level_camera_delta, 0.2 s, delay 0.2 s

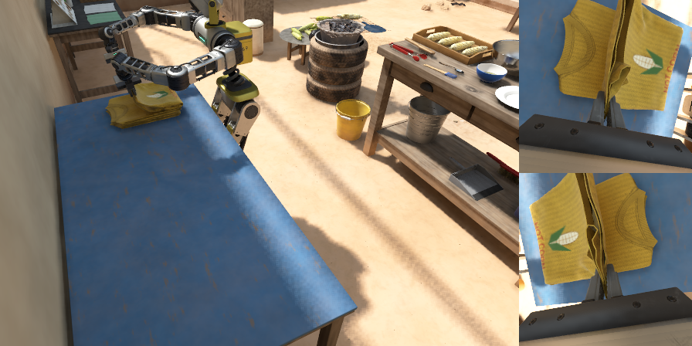R -713 830 1760, 26 93 -27, -89 12 -44, 7. L -611 831 1558, -6 93 37, 89 -13 44, 6. Base. Camera 1795, 0 65 76, 100 0 0

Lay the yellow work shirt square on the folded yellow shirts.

R477522489503500495499 L477523489502500496499 B500500500
